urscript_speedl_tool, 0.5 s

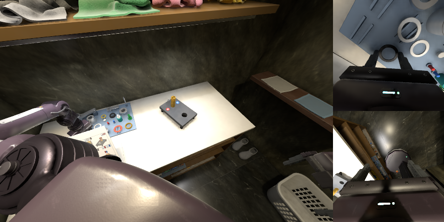R 409 394 45, 0 100 0, 3 0 -100, 110. L -508 669 339, 0 100 0, 47 0 88, 57. Base. Camera 688, 0 77 64, 100 0 0

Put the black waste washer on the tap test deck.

speedl(in_tool([-0.001, 0.000, 0.000, 0.00, 0.00, 0.00]), a=5) # right
rq_move(0) # right
speedl(in_tool([-0.028, 0.025, -0.113, 0.00, 0.00, 0.02]), a=5) # left
rq_move(147) # left
set_base([0.000, 0.000, 0.000])
